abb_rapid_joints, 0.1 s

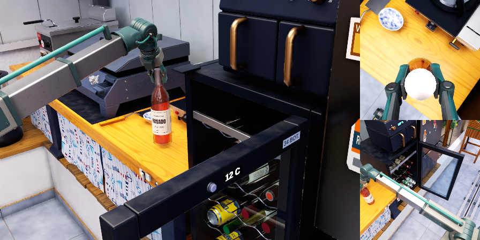R joints -13 104 179 164 14 -79 148, 890 254 527, 36 33 -87, 71 -71 2, 30. Torso joints 686. Base. Camera 276 -1023 981, 44 80 -41, 87 -49 -5
MoveAbsJ [-13.2,104.4,178.7,163.7,14.4,-78.5,148.4], vmax, fine, tool0;
g_MoveTo 30.5;
Set_torso [685.9];
Set_base [0.0,0.0,0.0];

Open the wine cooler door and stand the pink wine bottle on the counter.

MoveAbsJ [-13.0,104.4,177.0,162.0,14.5,-78.5,148.2], vmax, fine, tool0;
g_MoveTo 0.0;
Set_base [0.0,0.1,0.0];
